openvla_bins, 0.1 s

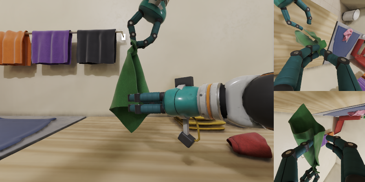R 9 28 307, -72 6 70, -70 1 -72, 34, tips 0 -26 146, 12 25 146, -12 25 146. L -1 -153 369, -46 89 -4, -88 -46 -16, 0, tips 0 9 145, 12 -7 145, -12 -7 145. Base. Head 6 0. Camera 955, 0 -100 0

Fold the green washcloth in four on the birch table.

128 128 128 128 128 128 69 128 128 128 128 128 128 128 128 128 128 128 128 128 128 128 0 128 128 128 128 128 128 128 128 128 128 128 128 128 128
